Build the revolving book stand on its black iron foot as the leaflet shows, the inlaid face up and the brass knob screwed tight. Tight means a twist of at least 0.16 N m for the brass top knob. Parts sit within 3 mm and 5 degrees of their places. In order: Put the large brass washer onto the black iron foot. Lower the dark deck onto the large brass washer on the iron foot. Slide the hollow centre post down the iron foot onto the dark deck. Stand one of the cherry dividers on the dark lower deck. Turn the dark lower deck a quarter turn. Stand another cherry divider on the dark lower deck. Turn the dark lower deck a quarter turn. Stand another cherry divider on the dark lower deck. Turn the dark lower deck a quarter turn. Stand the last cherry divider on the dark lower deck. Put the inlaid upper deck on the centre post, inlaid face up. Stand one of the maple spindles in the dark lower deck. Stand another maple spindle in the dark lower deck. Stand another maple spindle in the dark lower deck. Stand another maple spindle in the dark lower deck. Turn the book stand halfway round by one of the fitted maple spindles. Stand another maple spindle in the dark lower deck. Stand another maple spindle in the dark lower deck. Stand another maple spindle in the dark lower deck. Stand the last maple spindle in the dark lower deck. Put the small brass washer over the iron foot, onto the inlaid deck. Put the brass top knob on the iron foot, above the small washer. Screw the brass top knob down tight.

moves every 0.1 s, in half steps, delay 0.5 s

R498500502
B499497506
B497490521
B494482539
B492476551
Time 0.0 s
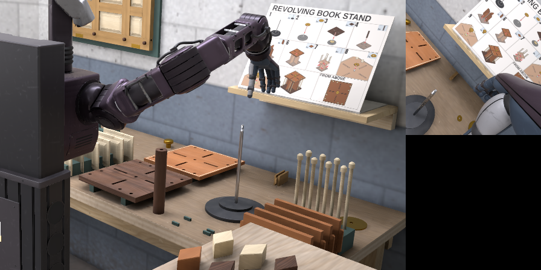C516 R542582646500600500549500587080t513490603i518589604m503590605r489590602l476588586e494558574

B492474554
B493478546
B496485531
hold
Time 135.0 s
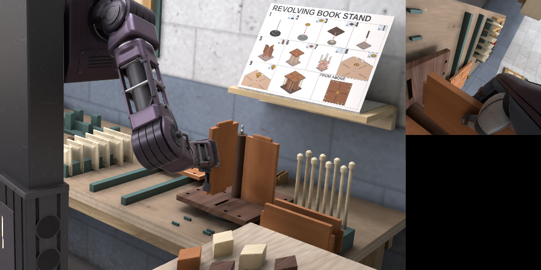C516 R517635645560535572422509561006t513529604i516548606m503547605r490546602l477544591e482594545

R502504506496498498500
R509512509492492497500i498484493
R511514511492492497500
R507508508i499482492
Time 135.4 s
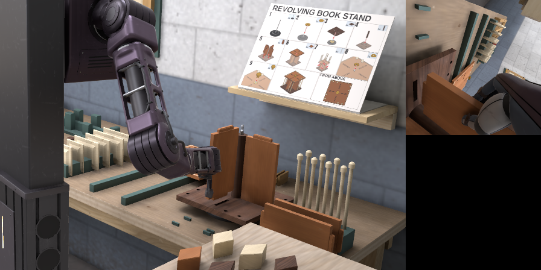C516 R517638646560535572422509561006t513529604i516548606m503547605r490546602l476544592e481595546

R502502504498498500500i503478489
Ri501480490
Ri498485493
R498500500
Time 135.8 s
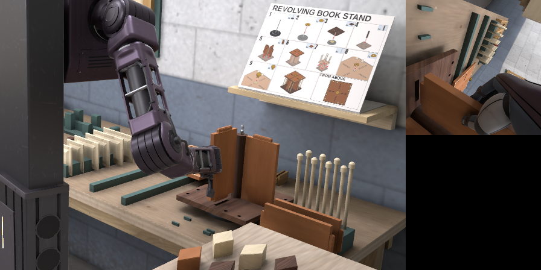C516 R518639646559536572420512559006t512529604i515548605m503547605r489546602l476544592e485595547

Ri498487494r500498499
R496500502502504500500
R496500504508510501500
R494500504512514503500t500529486i499485493
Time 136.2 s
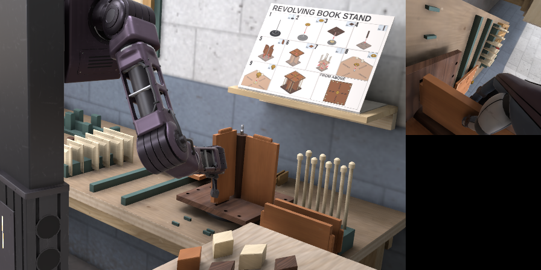C516 R519640647558537573419513557006t511528604i519546605m503547605r489546602l477545592e486595548

R494502504514516505500
R496500504512514503500i498486494
Rt501529486i496491496m500493496
R498500502
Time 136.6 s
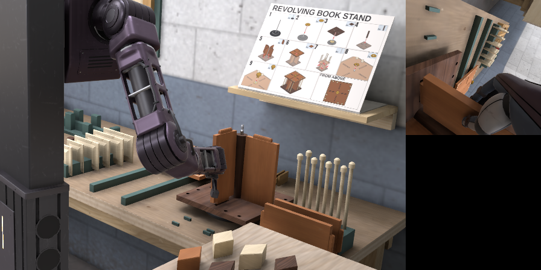C516 R519640647559537572420512559006t511528604i518547605m503547605r489546602l477545592e484596548

Ri496488495
Rt501528487i497485493
hold
Ri498482492l501498499
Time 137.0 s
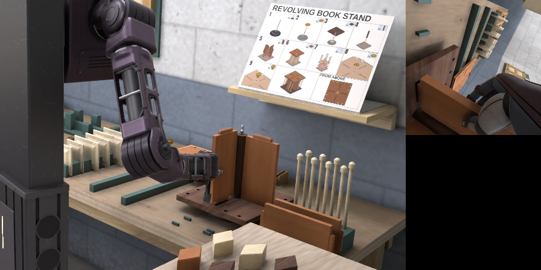C516 R518640647564532569426505567006t511527604i521546605m503547605r489547602l477545592e476599550

Ri496485493
R498498504
Rt502527487i500481491
Ri502479490r501499500
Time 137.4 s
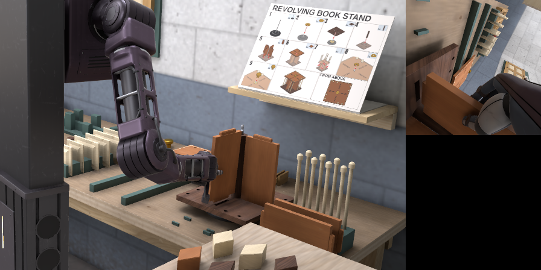C516 R518640647565532569426505567006t511529604i520548605m502547605r489547602l476545592e475600550

R500500502
Ri498483492l499499500
hold
R500500500498496498500
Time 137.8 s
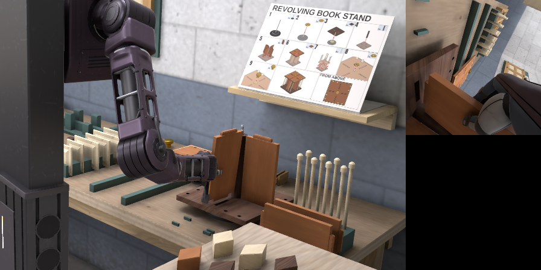C516 R518640648565532569426505567006t511529604i514549605m502547605r489546602l477543591e476600550

R502500500496492494500
R504500500493492492500
R502500500496492494500
R500500500
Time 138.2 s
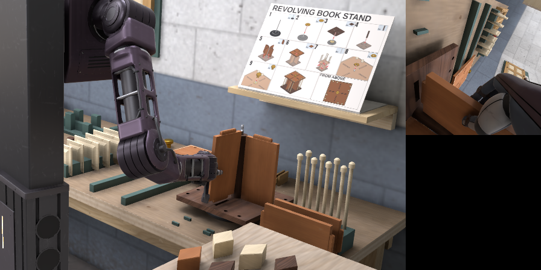C516 R518640648565532569426505567006t511528604i519548605m502547605r490546602l477544592e476600550

R500500500498498498500
Rt502528487r500498499l501499499
hold
hold
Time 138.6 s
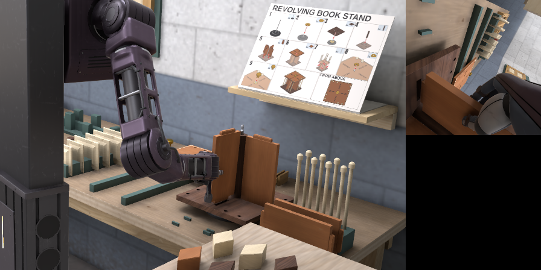C516 R519641647563532571423509564006t512528604i519548605m502547605r490546602l476544592e478599549

R500500502504500500500e479512510
R498504504506502500500e467520516
R496504504506502500500e473516514
R498502504e487508509
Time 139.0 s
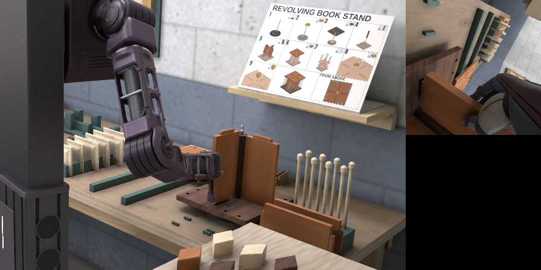C516 R519641647562532572422511562006t512528604i519548605m502547605r490546602l477544592e479598549

R502506502e483512513
R500512502e468520524
R498516502t503528487e452528535
R498516502e449528542
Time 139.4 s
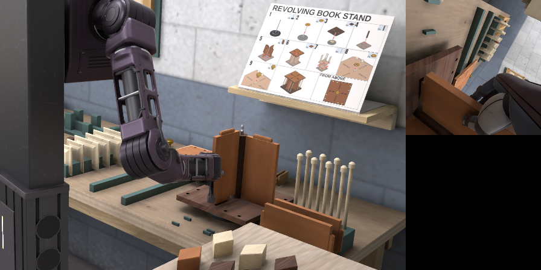C516 R519641648562531572423509563006t512528604i519548605m502547605r489546602l477545591e475601551

R498512500e464520531
Re485508515
hold
hold
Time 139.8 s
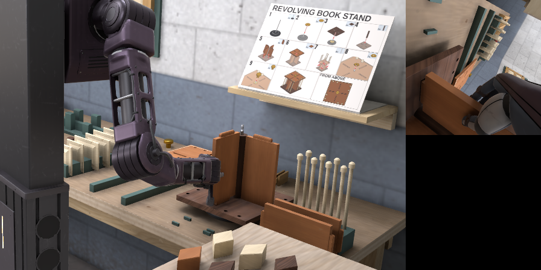C516 R519643648562530572423508563006t512528604i519548605m502547605r489546602l477545591e469604555

hold
R498502502t501515495i498491497m501496498r500499500l500499500
Rt501500500i500499500m500499500r500499500l501500500
Rt500498500i500502500m500502500r500502500l500502500
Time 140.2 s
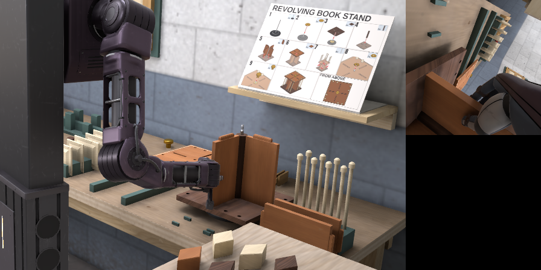C516 R519644648562530572423509563006t512528604i519548605m502547605r489546602l477545591e465606559

Rt500497500i501504500m499504500r500504500l499504500
Rt500493500i500510500m500510500r500511500l498513500
Rt501493500r500510500l500512500
Rt501496500i499506500m501506500
Rt501500500i499501500l501505500
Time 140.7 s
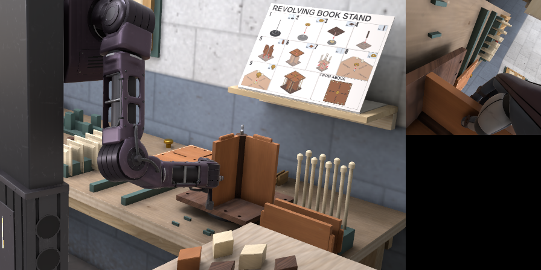C516 R519645647563530572423509563010t512526605i519549606m502548605r489547602l477545592e464606559

Rl500502500
hold
hold
hold
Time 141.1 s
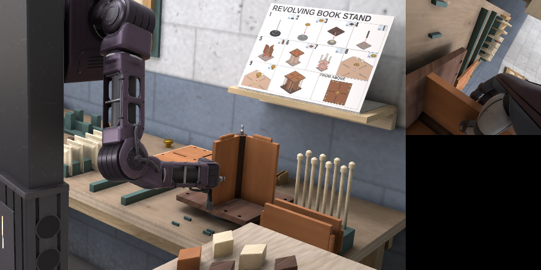C516 R519645647563530572423509563025t512519604i519558606m502557605r489557602l477558592e464607559

R485494485494500504500t500496500i500505500m501505501r500504500l500505500
R470488466489500509500t500495500i500506500m501506501r500506500l500506500
R454486449483500513500t500491500i500509500m500509500r500509500l501507500
R450486445477500518500t500495500i500504500m500504500r500505500l500504500
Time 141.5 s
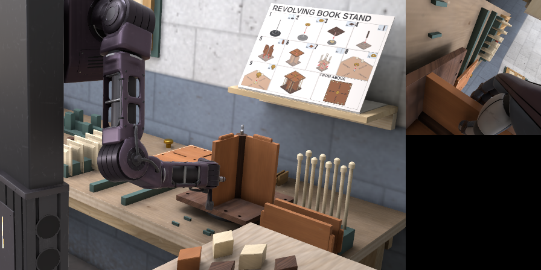C516 R519645647563530572423509563024t513521604i518557606m503557605r489558602l477560592e464607559

R449484459473500520500t500492500i500507500m500507500r500507500l500506500
R449480482469502522500m500505500l500504500
R451472515467504522500e496500500
R453464539465508522500l500502500e485528537
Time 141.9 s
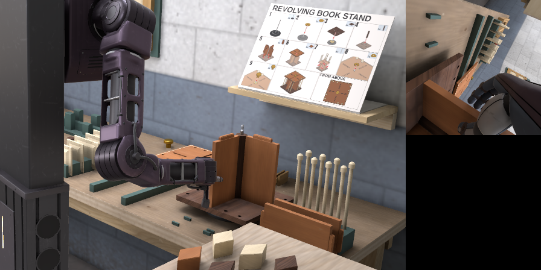C516 R514643642561538570423509563035t513516604i518563606m504563606r489564602l477565592e463603552

R459458545465516520500l500502500e476542560
R464460535467522520500e477542566
R472462524469526520500e486536563
R473466522473528522500e510530555
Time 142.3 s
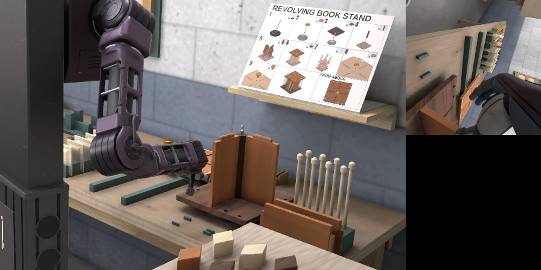C516 R504640636555558560422510561049t513508605i518570606m503570605r489570602l477571592e463597544

R474470524475530520500e526524550
R474476528477532518500e561516538
R474484536481534515500e608502527
R475492542487534511500e662482525
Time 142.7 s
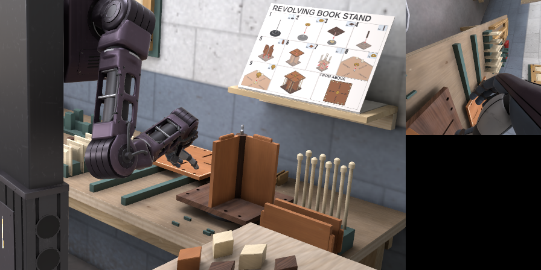C516 R496633643551577538428514568050t513508604i518570606m503571605r489571602l477573592e458605556

R476510554492536507500e645480542
R477528568500538502500e607486569
R476544582510538497500e539506573
R476556590520534493500e470526562
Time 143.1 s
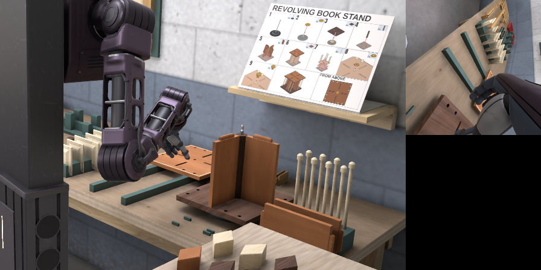C516 R491628647548587515442518580050t513508604i518570606m503571605r489571602l477573592e470608564

R480566586525530490500
R487572575529526488500
R494574563533524486500
R499576548535522486500
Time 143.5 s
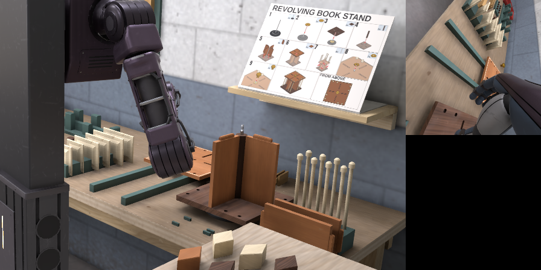C516 R487632659549587502464518592050t513508604i518570606m503571605r489571602l477573592e490606576

R504578530537520485500
R509578513537518485500e442506496
R516570501527510490500e464502497
R526560494516504495500e486500499
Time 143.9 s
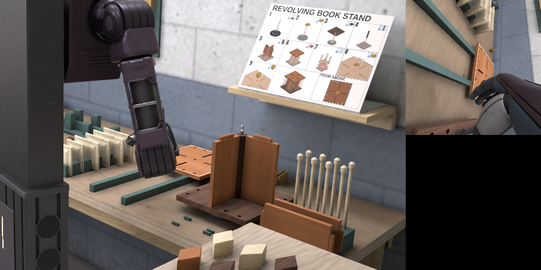C516 R485645674557582507484503599050t513508604i518570606m503571605r489571602l477573592e477612583

R529542490
R523522488
R513508491
R506502494
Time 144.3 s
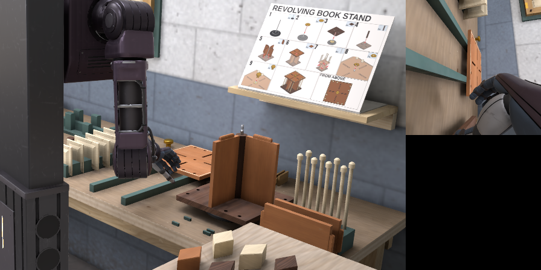C516 R488659678566573517495481598050t513508604i518570606m503571605r489571602l477573592e466614583

R501500490502502502500
R499498482502502506500e492498478
R502498466505502510500e495494464
R507498451505502514500e504488448
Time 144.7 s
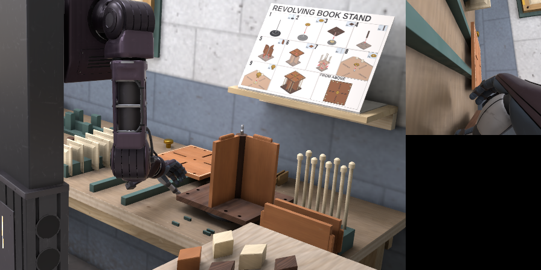C516 R492664676566573519496478598050t513508604i518570606m503571605r489571602l477573592e466613583

R515498435507504518500
R523498424510504521500
R533496422510504523500t498498500
R539496423510504523500
